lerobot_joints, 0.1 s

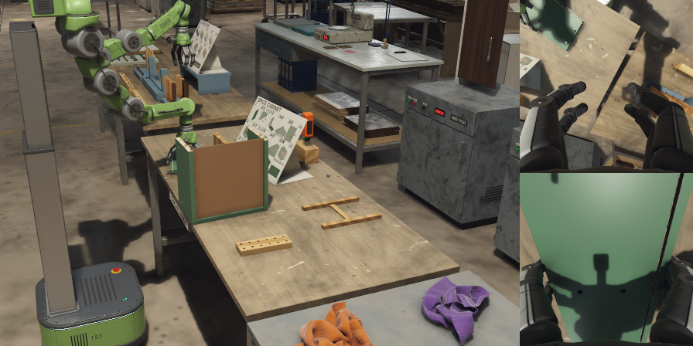R joints -28 21 7 56 148 102 10, 500 25 9, -1 0 -100, -97 24 0, 126, tips 19 -86 139, 18 86 138, -18 86 138, -18 -86 139. L joints 20 32 63 24 106 163 20, 591 384 377, 0 0 -100, -40 92 1, 58, tips 19 37 146, 18 -37 146, -18 -37 146, -18 37 147. Torso joints 829. Base. Camera -96 -2401 988, 34 86 -39, 93 -36 0
{"right_j1.pos": -27.9, "right_j2.pos": 21.2, "right_j3.pos": 7.2, "right_j4.pos": 56.1, "right_j5.pos": 148.3, "right_j6.pos": 102.0, "right_j7.pos": 10.0, "right_grip.pos": 100, "right_thumb_x.pos": 18.5, "right_thumb_y.pos": -85.6, "right_thumb_z.pos": 138.9, "right_index_x.pos": 18.4, "right_index_y.pos": 85.9, "right_index_z.pos": 138.4, "right_middle_x.pos": -18.4, "right_middle_y.pos": 86.0, "right_middle_z.pos": 138.4, "right_ring_x.pos": -18.4, "right_ring_y.pos": -85.9, "right_ring_z.pos": 138.6, "left_j1.pos": 19.9, "left_j2.pos": 31.7, "left_j3.pos": 62.5, "left_j4.pos": 23.8, "left_j5.pos": 106.1, "left_j6.pos": 163.2, "left_j7.pos": 19.8, "left_grip.pos": 46, "left_thumb_x.pos": 18.7, "left_thumb_y.pos": 37.0, "left_thumb_z.pos": 146.4, "left_index_x.pos": 18.4, "left_index_y.pos": -37.2, "left_index_z.pos": 146.4, "left_middle_x.pos": -18.4, "left_middle_y.pos": -36.9, "left_middle_z.pos": 146.2, "left_ring_x.pos": -18.4, "left_ring_y.pos": 37.4, "left_ring_z.pos": 146.6, "t1.pos": 828.6, "forward.pos": 0.0, "left.pos": 0.0, "turn_left.pos": 0.0}

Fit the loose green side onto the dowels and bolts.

{"right_j1.pos": -28.0, "right_j2.pos": 18.6, "right_j3.pos": 10.8, "right_j4.pos": 60.0, "right_j5.pos": 145.3, "right_j6.pos": 108.4, "right_j7.pos": 7.1, "right_grip.pos": 100, "right_thumb_x.pos": 18.5, "right_thumb_y.pos": -52.3, "right_thumb_z.pos": 148.8, "right_index_x.pos": 18.4, "right_index_y.pos": 33.4, "right_index_z.pos": 149.1, "right_middle_x.pos": -18.4, "right_middle_y.pos": 33.5, "right_middle_z.pos": 149.0, "right_ring_x.pos": -18.4, "right_ring_y.pos": -33.8, "right_ring_z.pos": 149.0, "left_j1.pos": 19.9, "left_j2.pos": 31.3, "left_j3.pos": 63.1, "left_j4.pos": 23.7, "left_j5.pos": 106.0, "left_j6.pos": 163.3, "left_j7.pos": 19.7, "left_grip.pos": 46, "left_thumb_x.pos": 19.3, "left_thumb_y.pos": 37.2, "left_thumb_z.pos": 146.4, "left_index_x.pos": 18.4, "left_index_y.pos": -37.5, "left_index_z.pos": 146.4, "left_middle_x.pos": -18.4, "left_middle_y.pos": -37.2, "left_middle_z.pos": 146.2, "left_ring_x.pos": -18.4, "left_ring_y.pos": 37.6, "left_ring_z.pos": 146.5, "t1.pos": 829.0, "forward.pos": -0.1, "left.pos": 0.0, "turn_left.pos": 0.0}
